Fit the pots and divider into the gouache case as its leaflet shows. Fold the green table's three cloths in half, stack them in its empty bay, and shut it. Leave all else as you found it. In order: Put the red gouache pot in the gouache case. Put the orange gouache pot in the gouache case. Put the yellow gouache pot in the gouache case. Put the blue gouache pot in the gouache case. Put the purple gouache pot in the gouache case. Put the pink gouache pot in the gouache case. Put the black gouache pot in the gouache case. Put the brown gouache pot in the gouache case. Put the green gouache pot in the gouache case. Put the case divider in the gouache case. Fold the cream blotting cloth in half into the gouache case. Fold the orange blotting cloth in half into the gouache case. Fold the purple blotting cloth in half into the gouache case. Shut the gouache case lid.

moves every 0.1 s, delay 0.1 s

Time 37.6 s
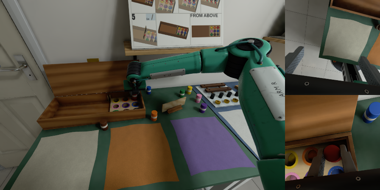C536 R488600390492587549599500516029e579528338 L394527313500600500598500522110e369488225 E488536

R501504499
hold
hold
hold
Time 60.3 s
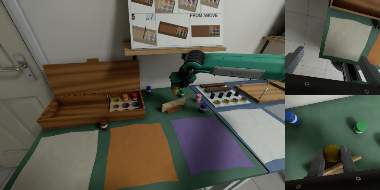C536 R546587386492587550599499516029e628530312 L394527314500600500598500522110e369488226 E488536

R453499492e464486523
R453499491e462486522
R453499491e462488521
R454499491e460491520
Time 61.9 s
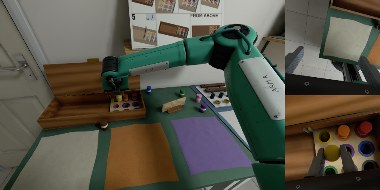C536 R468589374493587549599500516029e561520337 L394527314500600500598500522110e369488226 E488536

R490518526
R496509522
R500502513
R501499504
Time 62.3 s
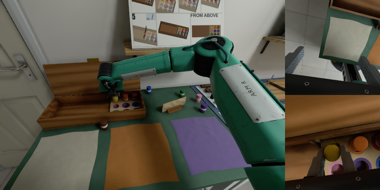C536 R460598383492587549599500516029e553527339 L394527313500600500598500522110e369488225 E488536

hold
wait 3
R502499499
R503499499
hold
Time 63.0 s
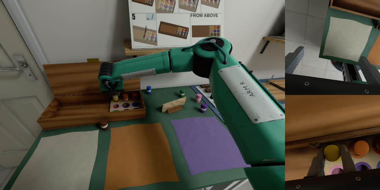C536 R460598385492587549599500516029e553528339 L394527313500600500598500522110e369488225 E488536

hold
hold
R501501501
R501503501
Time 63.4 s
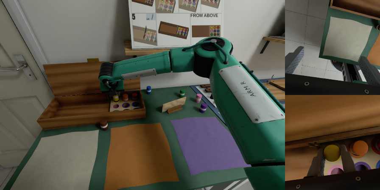C536 R461598385492587549599500516029e553528339 L394527313500600500598500522110e369488225 E488536

R501504501
R501503500
R501503499
R501504499
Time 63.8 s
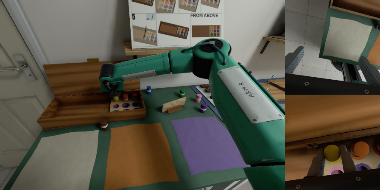C536 R461600386492587549599500516029e553529340 L394527313500600500598500522110e369488225 E488536

R501507499
R501508499
R501507499
R501506499
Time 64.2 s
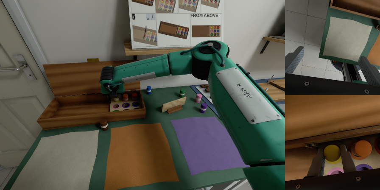C536 R461604386492587549599500516029e553530340 L394527313500600500598500522110e369488225 E488536

R501505499
R501503499
R501502500
hold
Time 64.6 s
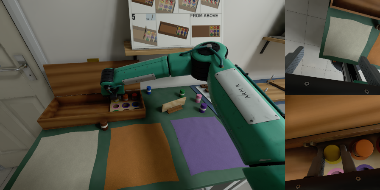C536 R461605386492586550599500516029e553531340 L394527313500600500598500522110e369488226 E488536

hold
R501501500500500500510
R501501500500500500506
hold
R501498499
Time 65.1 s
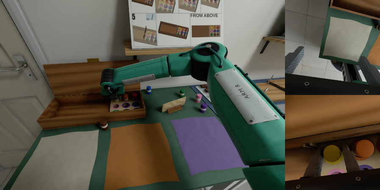C536 R461606386492587550599500516035e552532340 L394527314500600500598500522110e369488225 E488536

hold
hold
hold
hold
R502490494
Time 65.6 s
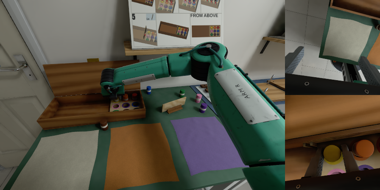C536 R461605386492586550599500516035e552531340 L394527313500600500598500522110e369488225 E488536

R504480487
R508470480e509479494
R514466475
R524469474
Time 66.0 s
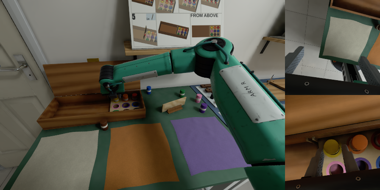C536 R461600383492586550599500516035e555526339 L394527313500600500598500522110e369488225 E488536

R534477478500499500510
R543487489499496500500
R548495499499492500500
R550499505500491500500
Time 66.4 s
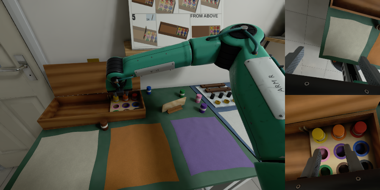C536 R474589374491586550598500519045e570519336 L394527314500600500598500522110e369488226 E488536

R549499507500491500500e552506490
R549499507500491499500e551507487
R549499507500491499500e550510485
R549500507500491500500e549512483
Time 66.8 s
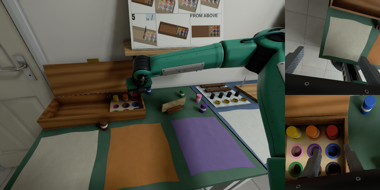C536 R494589376484586548595500532045e592521332 L394527314500600500598500522110e369488225 E488536

R548500508500491500500
R547503509500490500500
R545508511500489500500
R540516515500486500500
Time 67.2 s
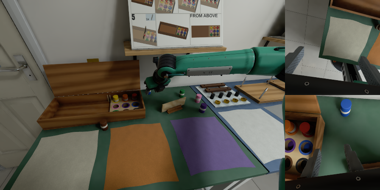C536 R514589380478586545590500544045e613527324 L394527314500600500598500522110e369488226 E488536

R532522519500485499500
R515521526500488499500
R496516533500493500500e485507514
R481511537500497500500e470502523
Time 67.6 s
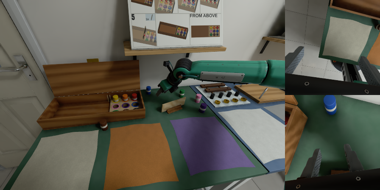C536 R527597388470587540579500561045e622537320 L394527314500600500598500522110e368488226 E488536

R474509538e464503526
R471511537e462506526
R472513535e460508525
R476511528
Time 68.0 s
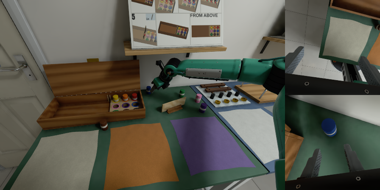C536 R519601402469587539577500563045e610538329 L394527314500600500598500522110e369488225 E488536

R482508519
R491504509
hold
hold
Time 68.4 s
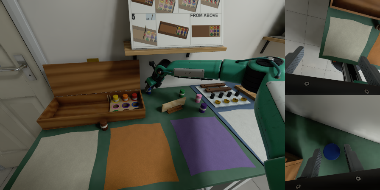C536 R510607413469587539578500563045e599541335 L394527313500600500598500522110e369488225 E488536

hold
R500499500500500500460
R500499500500500500460
R500499499500500500464
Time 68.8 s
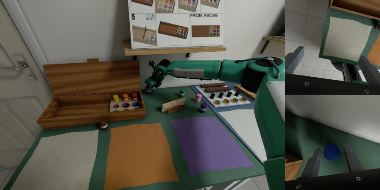C536 R510607413469587539578500563045e599541335 L394527313500600500598500522110e369488225 E488536

hold
hold
hold
R505494494
R510489487
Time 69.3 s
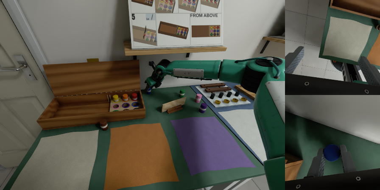C536 R510607413469587539578500563029e599541335 L394527313500600500598500522110e369488225 E488536

R516487476500503500500
R521489468500506500500
R523491464500508500500
R521491463500508500500e525490482
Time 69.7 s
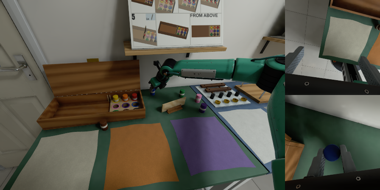C536 R517602403471586541581499558029e608537330 L394527313500600500598500522110e369488225 E488536

R512487465500510500500e515486486
R501480468500513500500
R491475471499515500500
R483472475499515500500
